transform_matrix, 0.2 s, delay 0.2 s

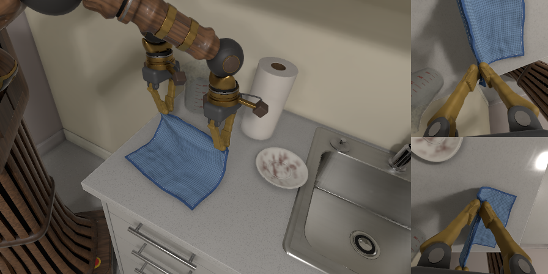R 623 -191 122, 11 -14 -98, -79 -61 0, 1. L 509 -43 122, 10 -14 -99, -79 -61 0, 1. Camera 421 -599 560, 26 68 -69, 96 -24 13
right matrix: 0.604 -0.790 0.105 0.623 -0.778 -0.613 -0.141 -0.191 0.176 0.003 -0.984 0.122; gripper: 0.001
left matrix: 0.606 -0.789 0.104 0.509 -0.777 -0.615 -0.137 -0.043 0.172 0.002 -0.985 0.122; gripper: 0.001

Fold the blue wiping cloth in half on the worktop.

right matrix: 0.614 -0.782 0.109 0.584 -0.771 -0.623 -0.134 -0.224 0.173 -0.002 -0.985 0.093; gripper: 0.000
left matrix: 0.613 -0.784 0.103 0.466 -0.772 -0.621 -0.137 -0.078 0.171 0.004 -0.985 0.092; gripper: 0.000
